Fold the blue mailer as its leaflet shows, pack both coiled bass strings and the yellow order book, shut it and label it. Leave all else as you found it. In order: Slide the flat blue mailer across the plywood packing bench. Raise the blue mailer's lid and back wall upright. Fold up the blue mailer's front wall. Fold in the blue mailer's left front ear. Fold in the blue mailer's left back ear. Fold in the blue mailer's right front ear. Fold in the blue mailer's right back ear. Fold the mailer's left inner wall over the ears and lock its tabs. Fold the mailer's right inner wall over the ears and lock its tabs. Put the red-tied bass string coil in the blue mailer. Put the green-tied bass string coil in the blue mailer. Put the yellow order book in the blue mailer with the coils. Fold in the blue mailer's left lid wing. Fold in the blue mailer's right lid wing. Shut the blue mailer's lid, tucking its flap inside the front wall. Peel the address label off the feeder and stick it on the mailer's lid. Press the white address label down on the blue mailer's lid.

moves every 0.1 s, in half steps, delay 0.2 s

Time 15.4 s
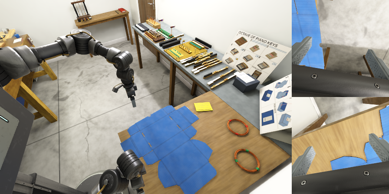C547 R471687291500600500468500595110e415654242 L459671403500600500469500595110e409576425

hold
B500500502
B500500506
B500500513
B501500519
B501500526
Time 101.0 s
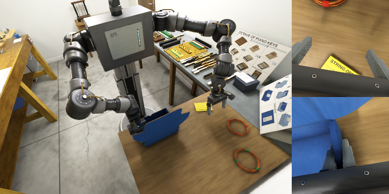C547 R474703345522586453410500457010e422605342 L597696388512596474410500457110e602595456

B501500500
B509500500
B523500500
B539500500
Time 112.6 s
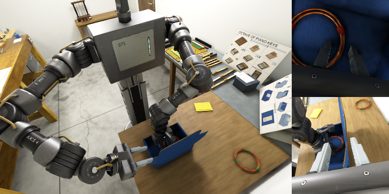C547 R487644304578550538542502409041e380584310 L507706334512596474409500457036e547605367

L500436500
L502410500
L512398506
L528402513
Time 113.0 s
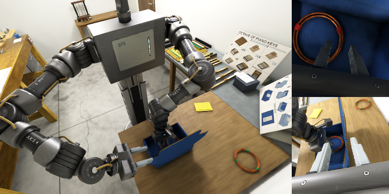C547 R487644304578550538542502409041e380584310 L507694334512596473409500457036e549597365

L559438526e558432510
L587474537e579456523
L603498544e595478533
L604506546
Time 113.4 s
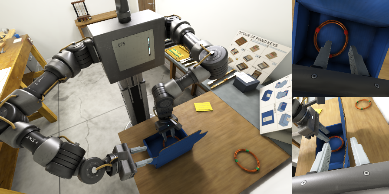C547 R487644304578550538542502409041e380584311 L518680339512596473409500458036e561584367

L604508546
L602506546
L602506546
L601506544
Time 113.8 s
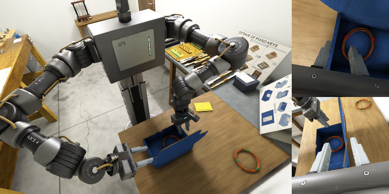C547 R487644304578550538542502409041e380584310 L539681348512596474409500457036e582583378

L605510536
L607512522e581500581
L602516492e562500566
L593518459e534504545
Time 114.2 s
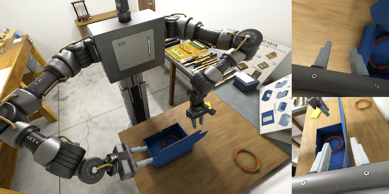C547 R487644304578550538542502409041e380584310 L561683355512596474409500458036e600584394

L580520431
L567522416
L559522410
L559524408
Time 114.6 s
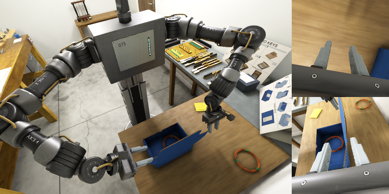C547 R487643304578550537542502409041e380584311 L578687343512596474409500457036e604586399

L559522408
L557522410
L555522410e444526448
L551522414
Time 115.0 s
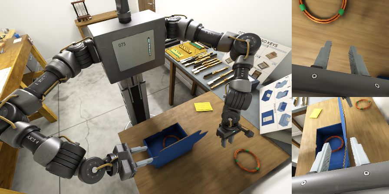C547 R487643304578550537542502409041e380584311 L591692325512596474409500458036e597591392

L538514433
L523510459
L509502478
L502502494
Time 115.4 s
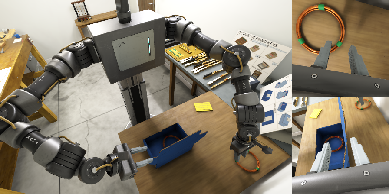C547 R487644303578550538542502409041e380584310 L600696311512596474409500458036e586597383

hold
hold
hold
hold
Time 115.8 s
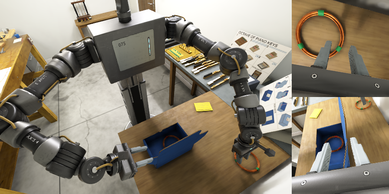C547 R487644304578550538542502409041e380584310 L600696310512596474409500457036e585598382

L500506496
L502516492
L502532488
L504540486
L500540490
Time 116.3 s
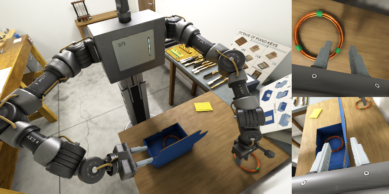C547 R487643304578550538542502409041e380584310 L601699309512596474409500457036e581602380

L500530496
L500522500
L502514500
L500510500
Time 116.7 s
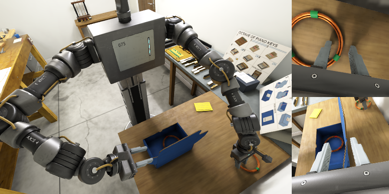C547 R487644304578550538542502409041e380584310 L601706307512596474410500457036e574609378

hold
hold
hold
L500498502498500500464
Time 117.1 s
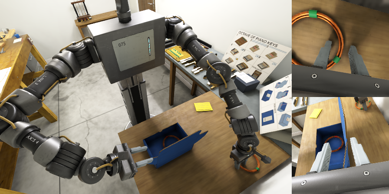C547 R487644304578550538542502409041e380584310 L601707307512596474409500458036e573611378

hold
hold
hold
hold
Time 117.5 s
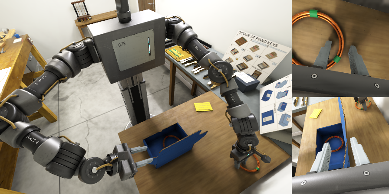C547 R487643304578550538542502409041e380584310 L601707307512595473409500458022e574610379

hold
hold
hold
L500486500
L500466500
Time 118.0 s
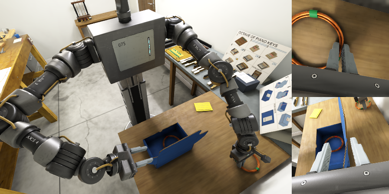C547 R487644304578550538542502409041e380584310 L601707307512595473409500458007e574610379

L502440500
L498422504
L489410520502500500500
L475410541
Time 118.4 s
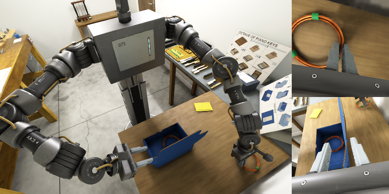C547 R487644303578550538542502409041e380584310 L601699307513595473410500457007e582600380

L458430567
L447450586
L441466596e556456554
L441470598e544462548
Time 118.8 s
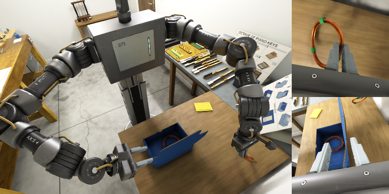C547 R487644303578550538542502409041e380584310 L595683317513595473409500458007e597585390

L439472596e533468539
L437470596
L437470598
L435468594
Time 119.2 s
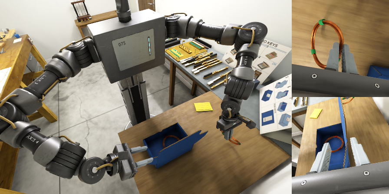C547 R487644304578550538542502409041e380585311 L582676336513595473409500458007e604578400

L423474579
L408478555e465480457
L395486518e437480426
L386494486e415486409
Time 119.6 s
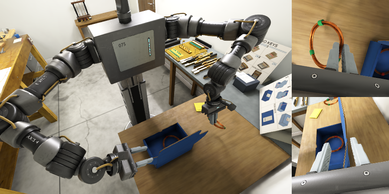C547 R488643304578550538542502409041e380584311 L568670354512595472409500458007e604574399

R498502498 L387500464e403496409
L391498456e403502419
L391500456e397500426
L395500456
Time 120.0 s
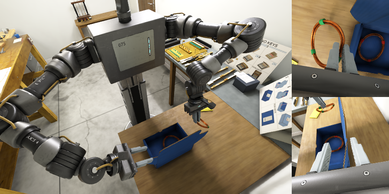C547 R487644303578550538542502409041e380584310 L545668350513596474409500458007e585572381

L392500454
L392498454e388484452
L393498456e387480460
L401496459e399490470
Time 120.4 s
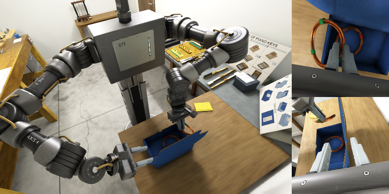C547 R488643304578550538542502409041e380584310 L523668341512596474410500457007e563572369

L423498469
L451498478
L478498489
hold
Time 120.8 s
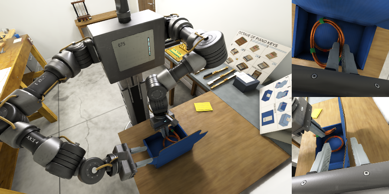C547 R487644303578550538542502409041e380584310 L505668333513596474409500457007e546571364

hold
hold
hold
hold
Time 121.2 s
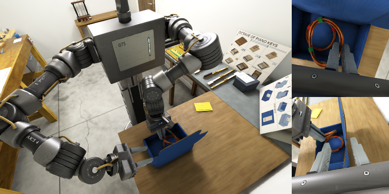C547 R488643304578550538542502409041e380584310 L503668332512596474409500458007e545571364

hold
hold
hold
L502516502
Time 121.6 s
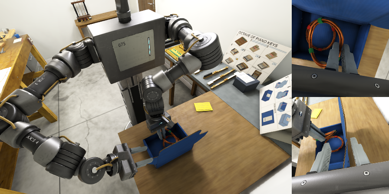C547 R487643304578550538542502409041e380584310 L503668332512596474409500458007e545571364

L504538502
L506570502
L504594502
L498598500
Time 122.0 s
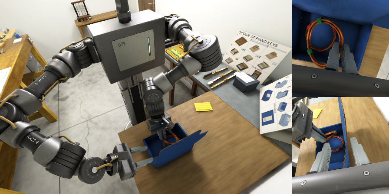C547 R487643304578550538542502409041e380584310 L504673333513596474409500457007e545577363

L488588496e490588504
L480574493e484582505
L478560493e486578510
L482550493
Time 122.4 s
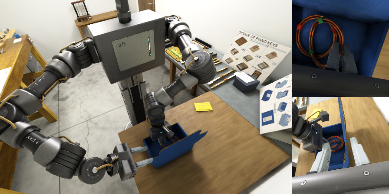C547 R487643303578550538542502409041e380584310 L503693332512596474410500457007e542595364

L490542496
L492536496e492538508
L492530498e496540510
L496518500e502528508
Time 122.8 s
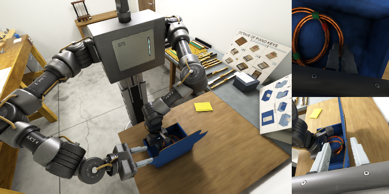C547 R487643304578550538542502409041e380584310 L499703330513596474409500458007e539605365

hold
hold
L500500500
L500500500500500500528
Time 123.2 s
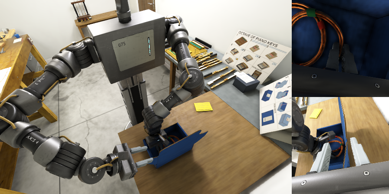C547 R487643304578550538542502409041e380584310 L499706330513596474409500458007e539609366

hold
hold
hold
hold
hold
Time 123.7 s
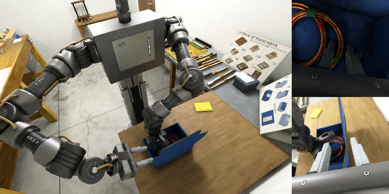C547 R487643304578550538542502409041e380584310 L499706330512596474409500458035e539609366

L500498500
L500484500
L500464500
L500432500
L502406504
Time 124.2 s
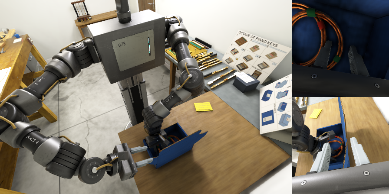C547 R487643304578550538542502409041e380584310 L499704330512596474409500458035e540607366

L514394508500498500500e520412487
L531404519500492500500e526396491
L563440538500484500500e542414499
Re500498500 L588476555500476500500e562440510
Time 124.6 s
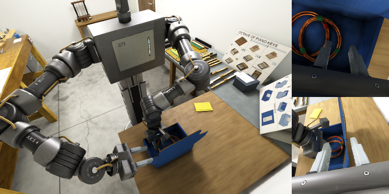C547 R487644304578550538542502409041e380584310 L500686331512595473410500457035e545590364

L602502564502474500500e568464514
L604502562502474500500e573474521
L604510566502472500500
L598506563500472500500
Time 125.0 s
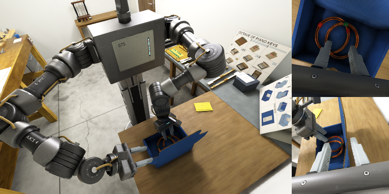C547 R487643304578550538542502409041e380584310 L518680342517595475418499443035e558581367

L600506564502474500500
L600506564502474500500
L600508564500472498500e577500543
L598510567500472498500e574500547
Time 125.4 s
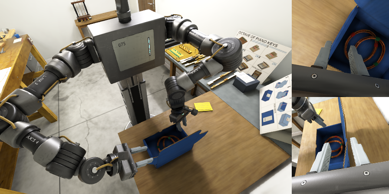C547 R487643304578550538542502409041e380584310 L538682355520596479430499428035e576581375

L590512573500470500500e572502551
L583518581502466500500
L575520585502464500500
L567524590500462500500
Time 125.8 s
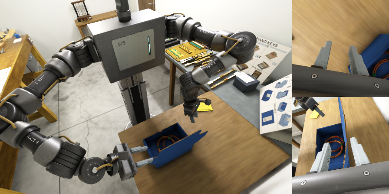C547 R487644304578550538542502409041e380584310 L558684370525596484447499415035e591582385

L563528598500458500500
L559530600500458500500
L555530596500460500500
L551528590500462498500
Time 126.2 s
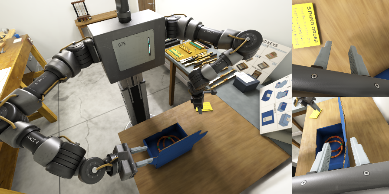C547 R487643304578550538542502409041e380584310 L572689389528596492474499404035e603588398

L540522571502470498500
L526514545502480500500
L513506520500490500500
hold
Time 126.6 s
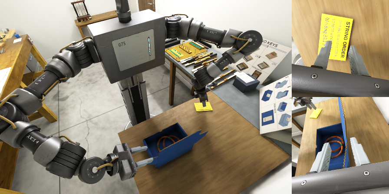C547 R488643304578550538542502409041e380584310 L581695406529596499497500400035e611593410

hold
hold
hold
hold
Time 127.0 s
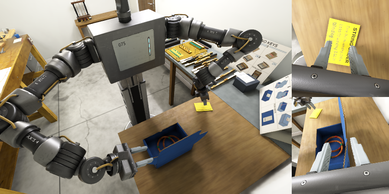C547 R487643304578550538542502409041e380584310 L582695407529596500500500400035e611593411

L500506500500500500540
L500514498500500500540
L498526496502500500540
L498534496502500500540
L498536496500500500540
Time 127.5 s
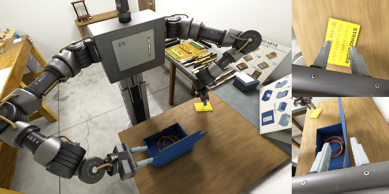C547 R487643304578550538542502409041e380584310 L582697407530596500500500400052e611595411

L500534498500500500531e505536518
L500526500e505534522
L500520502e505526518
L500514502
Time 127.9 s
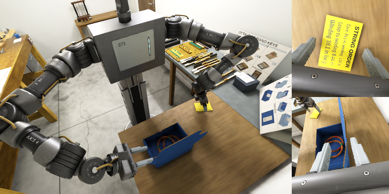C547 R487644303578550538542502409041e380584310 L582704406529596501500501400105e611602414

L500512500
L500506500
hold
hold
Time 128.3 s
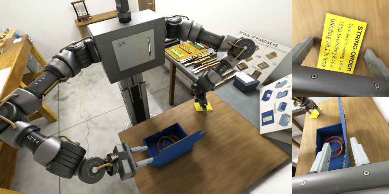C547 R487643304578550538542502409041e380584310 L582707407530596501500501400105e611604415

hold
L500500500500500500492
hold
L500500500500500500492
hold
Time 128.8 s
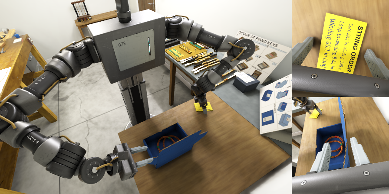C547 R487643304578550538542502409041e380584310 L582707407530596501500501400097e611604415

L500498500500500500492
hold
L500500500500500500492
hold
